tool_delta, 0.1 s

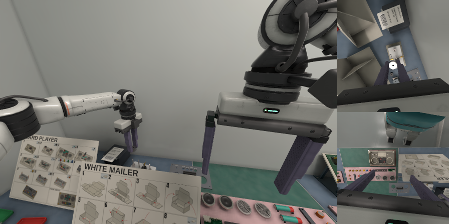R 149 211 172, 0 100 0, -95 0 30, 128. L -178 385 472, 0 100 -1, 43 1 90, 28. Base. Camera 1389, 0 38 93, 100 0 0

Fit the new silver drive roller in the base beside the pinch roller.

R501500500500500500500 L495515519499500488472 B500500500
